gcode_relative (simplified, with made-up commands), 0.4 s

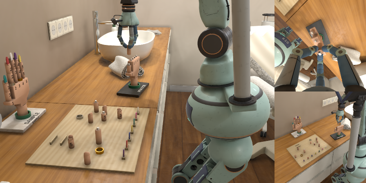R 340 -130 227, 1 1 -100, 41 -91 -1, 12, tips 0 -15 145, 12 7 146, -12 7 145. Base. Camera 150 1108 482, 12 -93 -36, -99 -12 -1

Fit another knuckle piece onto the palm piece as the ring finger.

G91 G1 X-17.9 Y-27.5 Z2.3 A0.0 B0.0 C-5.0 S15.8
